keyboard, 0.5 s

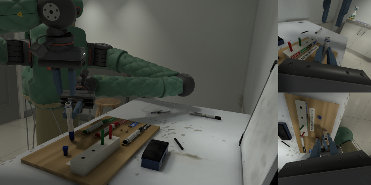R -196 133 580, 2 98 20, -100 1 4, 26. L -198 213 614, 3 24 -97, -100 0 -3, 15. Base. Camera 320, 1 22 98, 100 -5 0

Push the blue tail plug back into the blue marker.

R> d8 f68 s34 k10 e7 j1 L> x15
